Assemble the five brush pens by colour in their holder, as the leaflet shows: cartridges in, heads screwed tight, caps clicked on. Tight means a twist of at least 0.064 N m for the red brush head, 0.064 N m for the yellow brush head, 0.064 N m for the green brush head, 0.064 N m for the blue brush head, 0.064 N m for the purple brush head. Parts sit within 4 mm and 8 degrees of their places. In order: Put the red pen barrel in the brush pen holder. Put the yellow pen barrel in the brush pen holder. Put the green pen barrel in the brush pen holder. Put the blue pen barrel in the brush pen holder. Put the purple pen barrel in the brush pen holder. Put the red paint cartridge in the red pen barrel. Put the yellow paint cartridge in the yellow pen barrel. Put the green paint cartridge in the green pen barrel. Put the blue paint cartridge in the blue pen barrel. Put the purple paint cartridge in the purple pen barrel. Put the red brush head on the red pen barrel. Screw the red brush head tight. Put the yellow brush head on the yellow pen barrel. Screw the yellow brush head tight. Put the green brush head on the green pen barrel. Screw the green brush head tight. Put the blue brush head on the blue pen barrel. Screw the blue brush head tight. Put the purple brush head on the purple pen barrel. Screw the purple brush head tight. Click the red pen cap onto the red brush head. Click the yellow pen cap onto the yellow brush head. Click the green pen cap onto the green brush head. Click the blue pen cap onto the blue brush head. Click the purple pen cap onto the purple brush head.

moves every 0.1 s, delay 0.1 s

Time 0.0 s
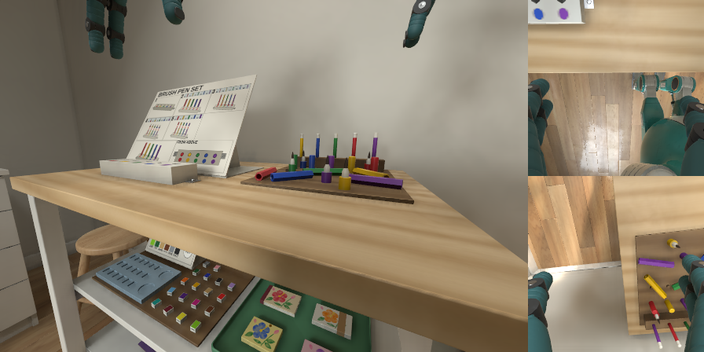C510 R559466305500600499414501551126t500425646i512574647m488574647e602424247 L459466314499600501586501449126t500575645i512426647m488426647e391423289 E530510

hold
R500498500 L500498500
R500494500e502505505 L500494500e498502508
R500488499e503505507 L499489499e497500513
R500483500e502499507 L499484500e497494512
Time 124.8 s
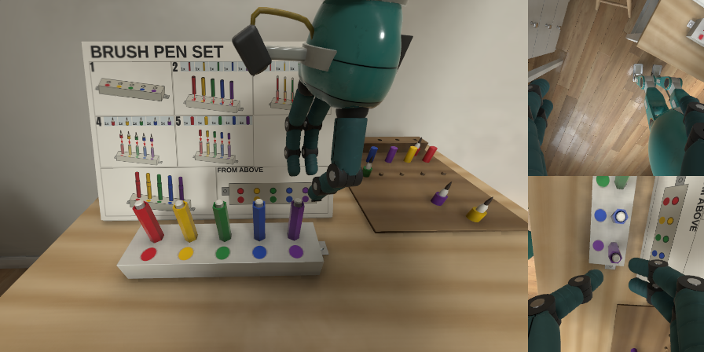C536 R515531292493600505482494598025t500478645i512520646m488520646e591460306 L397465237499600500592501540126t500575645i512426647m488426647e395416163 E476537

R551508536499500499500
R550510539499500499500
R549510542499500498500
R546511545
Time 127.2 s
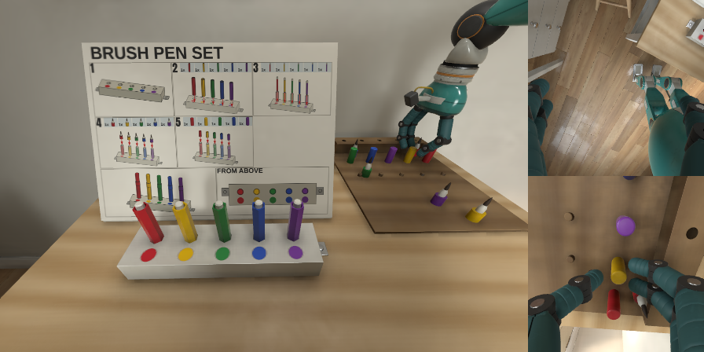C536 R595557353500600500482500598025t500478645i512520646m488520646e617465290 L398465237499600500592501540126t500575645i512426647m488426647e395416163 E476537

hold
hold
Rt500504500i500496500m500497500
Rt500505500m500496500
Ri500496500m500496500
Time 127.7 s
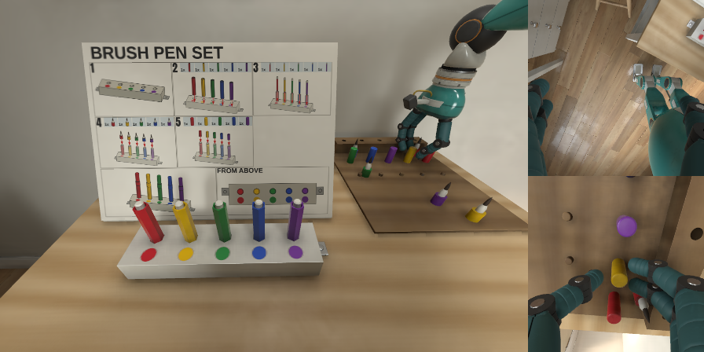C536 R595558353500600500482500598024t500479645i512520646m488520646e617465290 L398465237499600500592501540126t500575645i512426647m488426647e395416163 E476537

Rt500505500i500496500m500496500
Rt500505500i500496500m500496500
Rt500505500i500496500m500496500
Rt500505500i500495500m500496500
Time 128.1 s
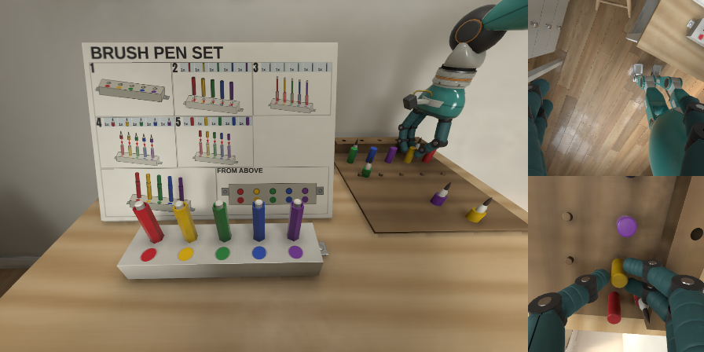C536 R595558353500600500482500598014t500485645i512515646m488515646e617465290 L398465237499600500592501540126t500575645i512426647m488426647e395416163 E476537

Rt500499500i500495500m500496500
Rt500502499i500499499m500499499
Rt500506497i500497498m500497498
R500499500t500508497
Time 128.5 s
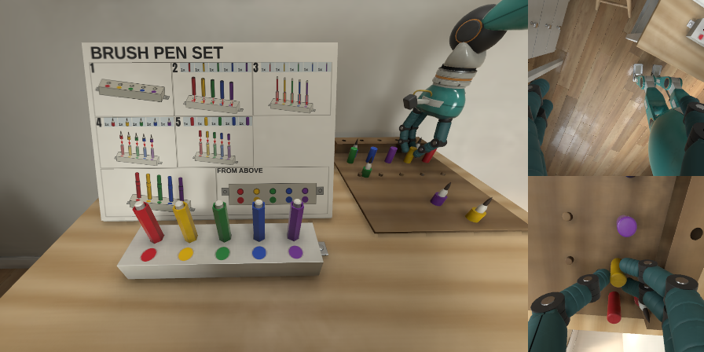C536 R595558353500600500482500598009t500486646i512512647m488512647e617465290 L398465237499600500592501540126t500575645i512426647m488426647e395416163 E476537

R500493500i500496499m500497499
R500486500m500496499
R500476500t500505498
R499470497i500495498
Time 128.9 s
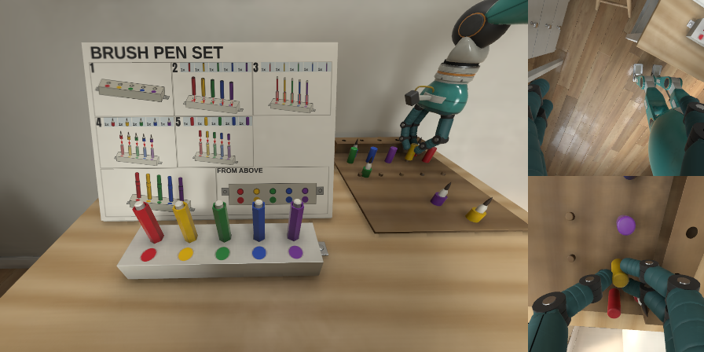C536 R595555353500600500482500598007t500489645i512512647m488513646e618464289 L398465237499600500592501540126t500575645i512426647m488426647e395416163 E476537

R495471484
R491478468
R488489456
R488501453
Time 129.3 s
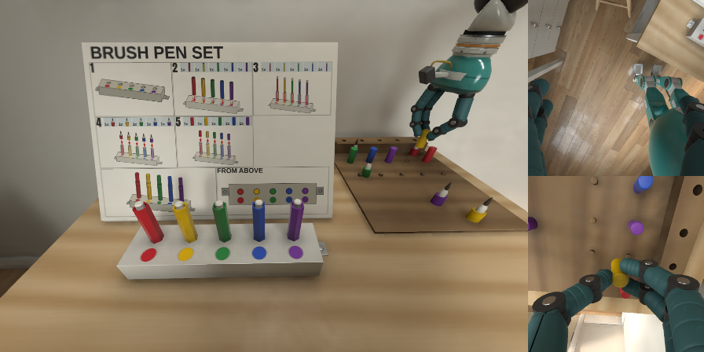C536 R593544348500600501482499598007t500489645i512512646m488513646e623456284 L398465237499600500592501540126t500575645i512426647m488426647e395416163 E476537

R491516466
R495527484
R498530495
R500527499
